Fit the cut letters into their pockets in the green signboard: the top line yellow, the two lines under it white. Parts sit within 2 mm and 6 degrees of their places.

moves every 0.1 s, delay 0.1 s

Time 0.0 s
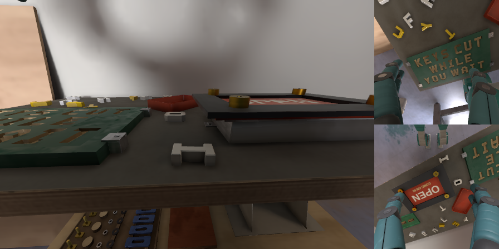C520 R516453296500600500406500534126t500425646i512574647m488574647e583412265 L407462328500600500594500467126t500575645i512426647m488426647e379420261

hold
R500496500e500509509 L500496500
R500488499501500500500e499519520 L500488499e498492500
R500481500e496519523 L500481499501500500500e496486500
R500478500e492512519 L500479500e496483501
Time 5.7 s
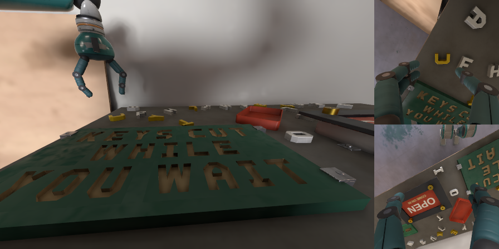C520 R577475278499600500406499533126t500425646i512574647m488574647e627438225 L435509347500600500581500558071t500547646i512459647m488459647e384468295

R554518464 L505507504501495500500i500501500m500501500
R553518462 Lt500497500i500502500m500502500
R551517459 Lt500497500i500498500m500498500
R549517457 Li500499500m500499500
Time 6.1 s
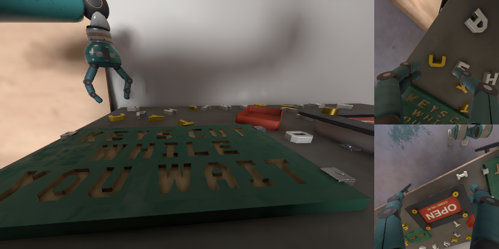C520 R604484261499600500406499533126t500425646i512574647m488574647e632442196 L438514349500600500574500567063t500542646i512462647m488462647e387472298

R546517455e482500439
R543518452e478501443
R539517453 L500500500
R533514457499500499500
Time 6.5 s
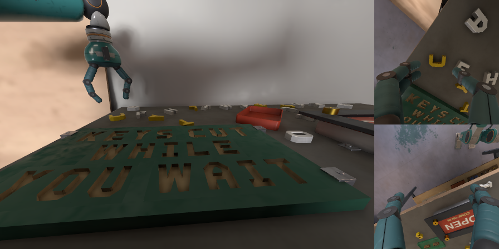C520 R624491241499600501406499533126t500425646i512574647m488574647e625442169 L438514349500600500575500567063t500541645i512461647m488461647e387472298

R524511466
R514506480
R506503491
hold
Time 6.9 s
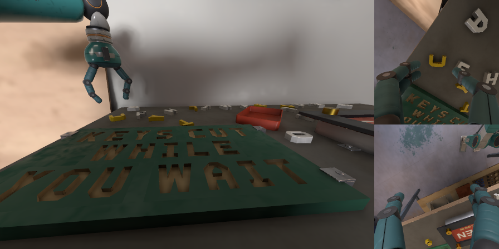C520 R633495229500600500406500533126t500425646i512574647m488574647e617442156 L438514349500600500575500567063t500541645i512461647m488461647e387472298

R500500500500500500500
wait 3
L501504501499501500500
L501508501499502500500
L501512501500503500500
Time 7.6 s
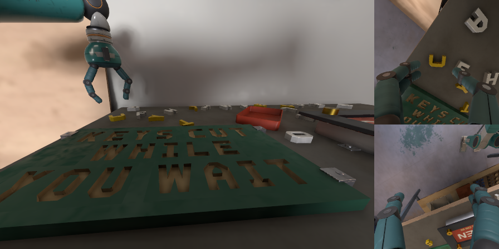C520 R633496228500600500406500533126t500425646i512574647m488574647e616442155 L438514349500600500575500566063t500541645i512461647m488461647e387472298

L500516501
L500519501500501500500
L500520500
L500518500
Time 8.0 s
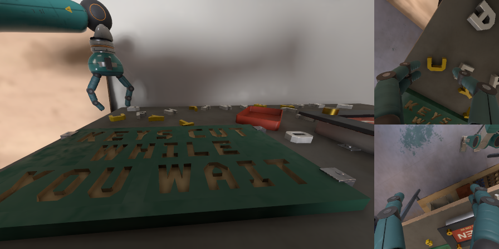C520 R633496228500600500406500533126t500425646i512574647m488574647e616442155 L438521350500600500577500564063t500541645i512461647m488461647e387475298

L500515500
L500510500
L500505500
L500502500
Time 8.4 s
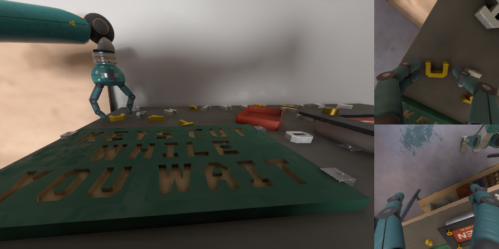C520 R633496228500600500406500533126t500425646i512574647m488574647e616442155 L438528350500600499577500564063t500541645i512461647m488461647e387477297

hold
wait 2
L500501500
L500503500
L500504500
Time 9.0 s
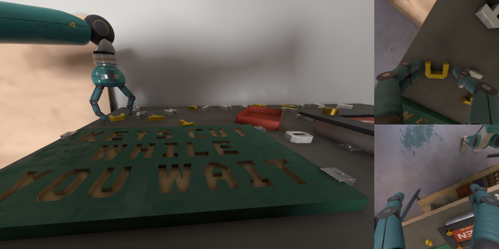C520 R633496228500600500406500533126t500425646i512574647m488574647e616442155 L438528350500600500577500564063t500541645i512461647m488461647e387477297

L500504500
L500505500
L500505500
L500500500
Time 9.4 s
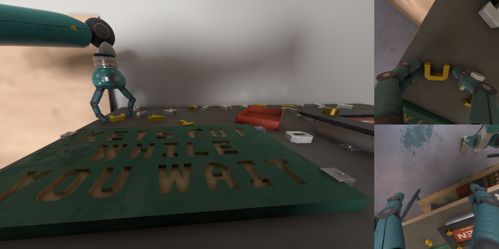C520 R633496228500600500406500533126t500425646i512574647m488574647e616442155 L438530350500600500577500564063t500541645i512461646m488461647e387478297

hold
hold
hold
hold
hold
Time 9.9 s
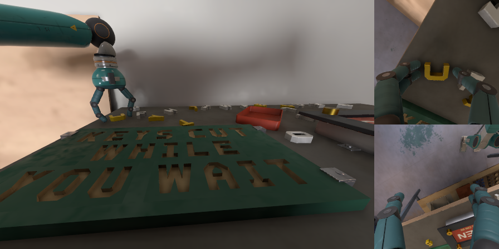C520 R633496228500600500406500533126t500425646i512574647m488574647e616442155 L438530350500600499577500564063t500541645i512461647m488461647e387478297

L500499500500501500500t500495500i500505500m500505500
L500498500
L500497500t500495500i500505500m500505500
Lt500495500i500505500m500505500
Lt500495500i500505500m500505500
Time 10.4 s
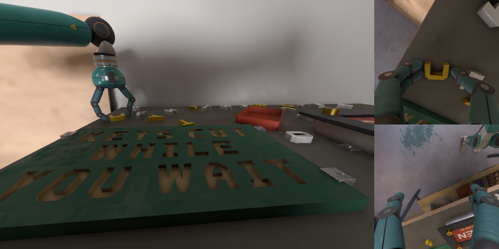C520 R633496228500600500406500533126t500425646i512574647m488574647e616442155 L438529350500600499577500563054t500536645i512465647m488465647e387478297

Lt500495500i500505500m500505500
Lt500495500i500505500m500505500
Lt500495500i500505500m500505500
Lt500498500i500502500m500502500
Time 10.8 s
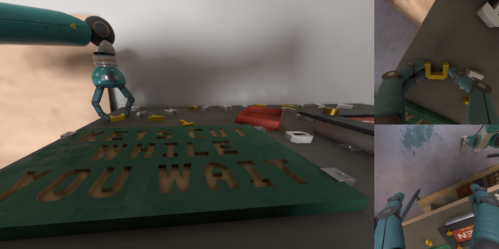C520 R633496228500600500406500533126t500425646i512574647m488574647e616442155 L438529350500600500578500563044t500531646i512470647m488470647e387478297

Lt500493498i500505499m500505499
L500498500t500488497i500509498m500509498
L500489500t500486496i500510497m500510497
L501478500501502500500t500486496i500511497m500511497
L507473496501507500500
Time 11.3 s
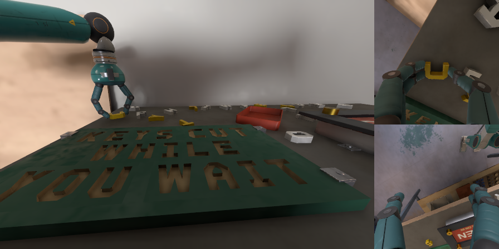C520 R633496228500600500406500533126t500425646i512574647m488574647e616442155 L438526350500600500578500563042t500530645i512471646m488471647e387477297

L515473491500514500500
L526479485499523500500
L536486480499532500500e513495512
L541493477500538500500e515497513
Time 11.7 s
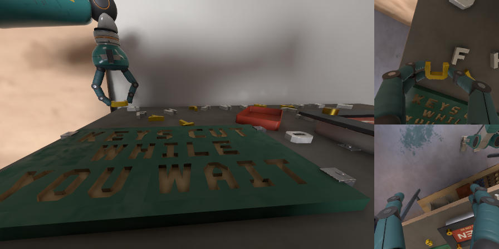C520 R633496228500600500406500533126t500425646i512574647m488574647e616442155 L447516345500600500592500540042t500530645i512471646m488471646e389474300

L543497475500540499500e517496514
L543500475500541499500e522500516
L543500475500540500500e525498517
L543500475500540500500e527499517
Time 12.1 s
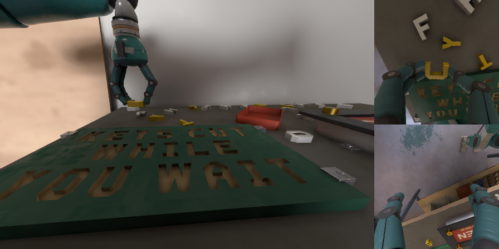C520 R633495228500600500406500533126t500425646i512574647m488574647e616442155 L465514335500600500598500481042t500530645i512471646m488471646e397473306

L543500475500540499500e530498517
L543500475500540499500e531498516
L543500475500540499500e536499516
L543502475500541500500e538496515
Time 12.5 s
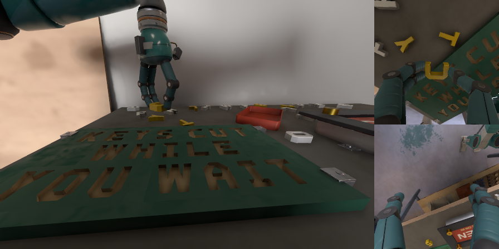C520 R633496228500600500406500533126t500425646i512574647m488574647e616442155 L482514326500600500575500434042t500530645i512471646m488471646e410472313

L542505476500540500500e539499513
L537506479500535500500e536504509
L530509482499528500500e531508506
L519508489500518499500
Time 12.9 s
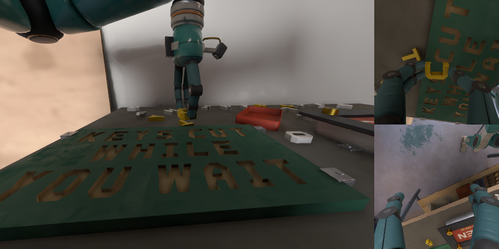C520 R633496228500600500406500533126t500425646i512574647m488574647e616442155 L501517315500600500521500402042t500530645i512471646m488471646e426472319

L510507494500509499500
L504503498500504499500
hold
hold
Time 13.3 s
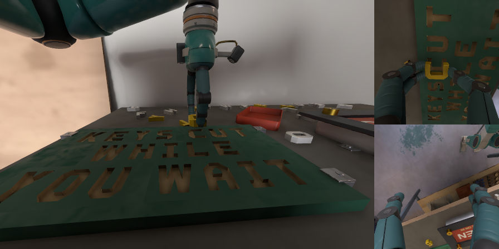C520 R633496228500600500406500533126t500425646i512574647m488574647e616442155 L505519312500600500508500400042t500530645i512471646m488471646e432474320

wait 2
L500504500
L500508499500500501500
L500509499
L500509500
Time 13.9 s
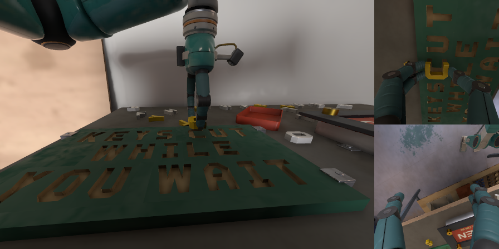C520 R633496228500600500406500533126t500425646i512574647m488574647e616442155 L505521312500600500508500400042t500530645i512471646m488471646e432475320

L500508500
L500508500
L500507500
L500505500
